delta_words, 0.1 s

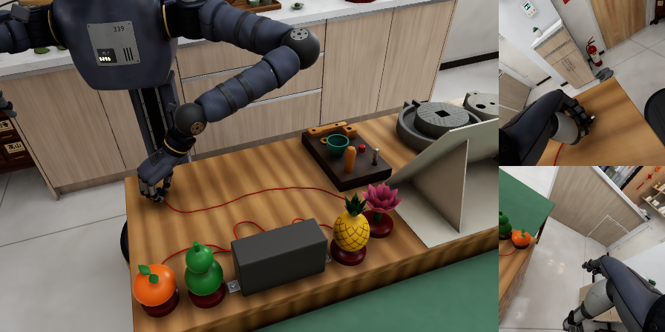R -480 331 551, 0 100 0, 1 0 -100, 96, tips 15 -12 123, 21 106 124, 4 106 125, -13 107 122, -28 104 102. L -267 613 678, -4 100 8, 91 0 42, 8, tips 16 -36 124, 21 -59 125, 4 -57 125, -12 -52 121, -28 -54 109. Base. Camera 629, -4 63 78, 100 7 0

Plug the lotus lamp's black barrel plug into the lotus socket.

R right 0 L up 2 close 8t502479492i500511496m501507497r500501501l500500500 B500500500
